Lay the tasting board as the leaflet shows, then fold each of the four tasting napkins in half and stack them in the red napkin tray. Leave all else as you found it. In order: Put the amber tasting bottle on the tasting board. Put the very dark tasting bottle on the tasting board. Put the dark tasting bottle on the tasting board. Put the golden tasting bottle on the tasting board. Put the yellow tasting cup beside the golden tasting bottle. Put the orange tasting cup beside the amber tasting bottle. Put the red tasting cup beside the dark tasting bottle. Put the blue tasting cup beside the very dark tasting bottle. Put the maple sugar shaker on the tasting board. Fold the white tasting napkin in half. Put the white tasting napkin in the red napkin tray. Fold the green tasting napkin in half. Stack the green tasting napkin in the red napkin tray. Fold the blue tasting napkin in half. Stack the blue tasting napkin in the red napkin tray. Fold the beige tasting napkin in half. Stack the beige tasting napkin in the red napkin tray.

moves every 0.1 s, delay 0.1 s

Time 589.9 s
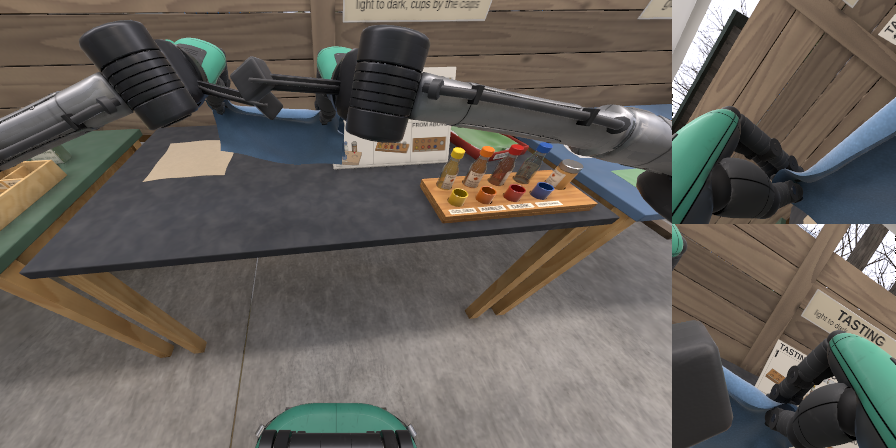C547 R494540351483579559495439579000t516537625i524548625m507547625r490543556l478542551e588532293 L447541360471575559495561421000t516462626i524449626m506450625r490457556l478458551e386542275 E500538

B539440475
B539439474
B540438474
B540438474
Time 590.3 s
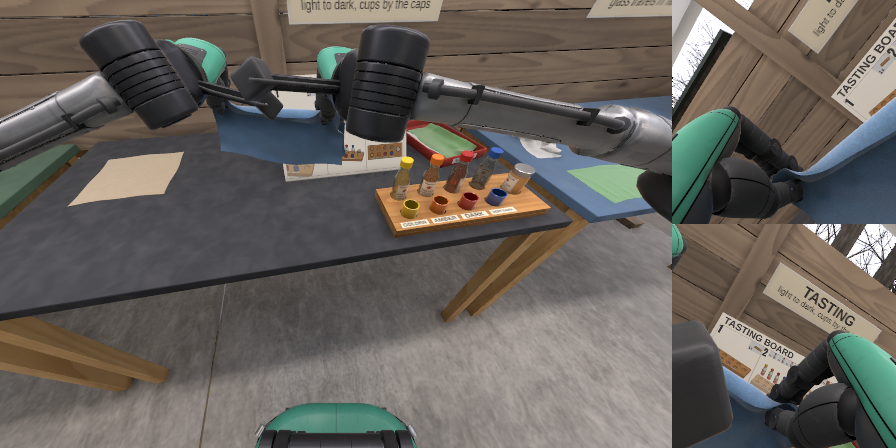C547 R494541351483579559496440579000t516537625i524548625m507547625r490543556l478542551e588532292 L447541360470575559495561421000t516462626i524449626m506450625r490457556l478458551e386542275 E500538

B539439474
B538440474
B537442476
B536445477
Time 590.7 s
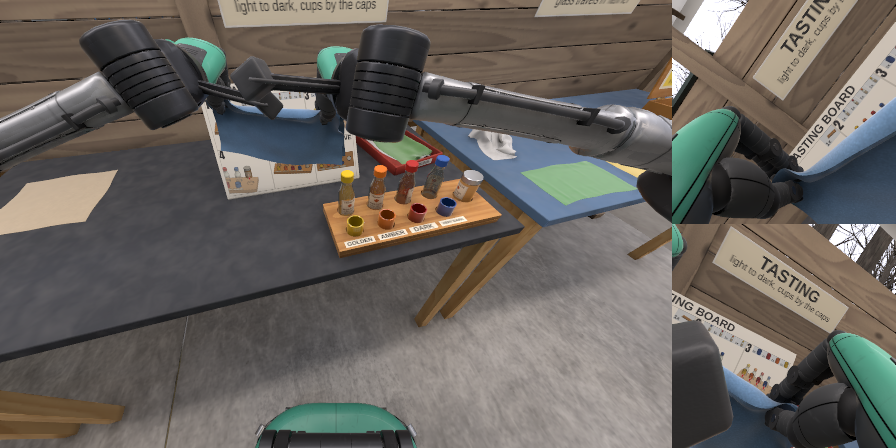C547 R494541351483579559496440580000t516537625i524548625m507546625r490543556l478542551e588532292 L447541360470575559495561421000t516462626i524449626m506450625r490457556l478458551e385542275 E500538

B534448478
B531452479
B528456481
Lm498515491 B526461483
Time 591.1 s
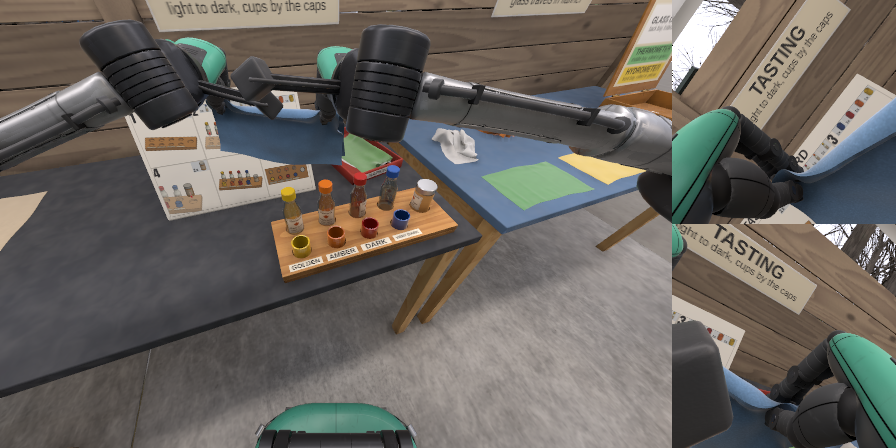C547 R494541351483579559496440580000t516537625i524548625m507546625r490543556l478542551e587532292 L447541360470575559495561421000t516462626i524449626m506450625r490457556l478458551e385542275 E500538

B523466486
B519471488
B515477490
B511483492
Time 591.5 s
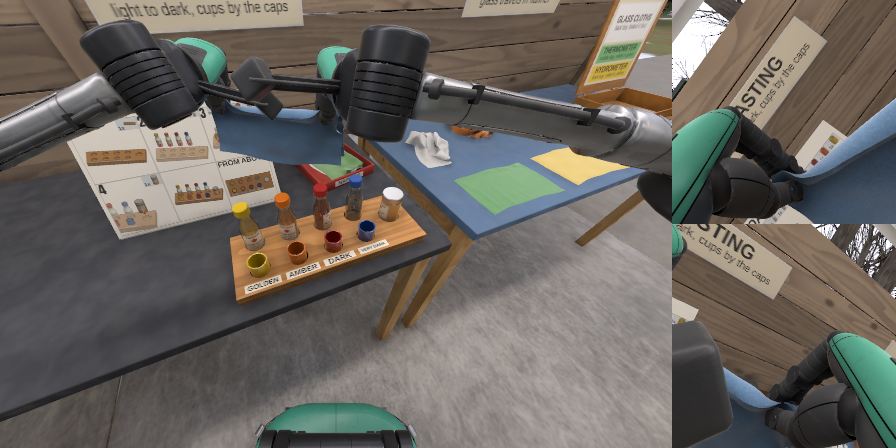C547 R494541351483579559496440580000t516537625i524548625m507546625r490543556l478542551e587532292 L447541360470575559495561421000t516462626i524449626m507450625r490457556l478458551e385541275 E500538

B508489495
B504494498
B504497498
B508496497
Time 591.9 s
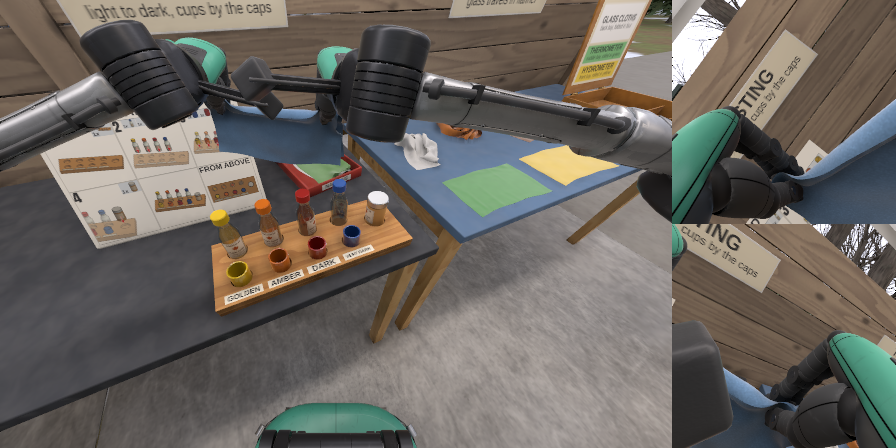C547 R494540351482579559496439580000t516537625i524548625m507546625r490543556l478542551e587532292 L447541360470575559495561421000t516462626i524449626m507450625r490457556l478458551e385542275 E500538

B515494494
B521490491
B527487488
B531485487
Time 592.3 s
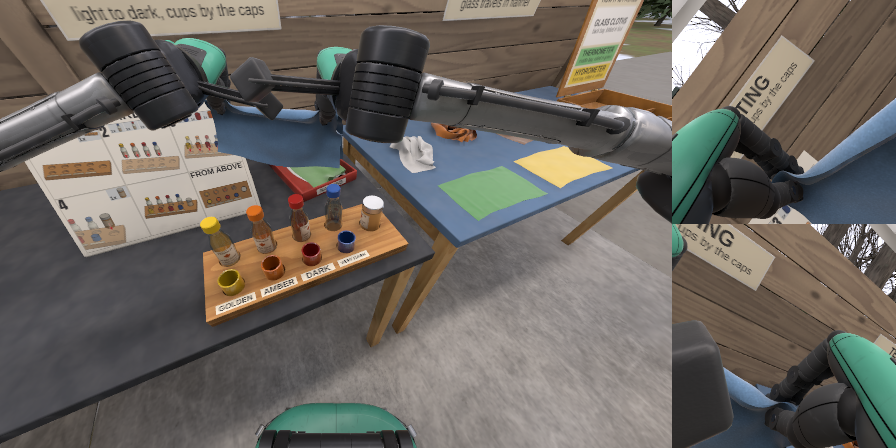C547 R494540351483579559495439579000t516537625i524548625m507546625r490543556l478542551e588532293 L447540360471575560495561421000t516462626i524449626m507450625r490457556l478458551e386542276 E500538

B534484485
B536482485
B537482484
B536483485
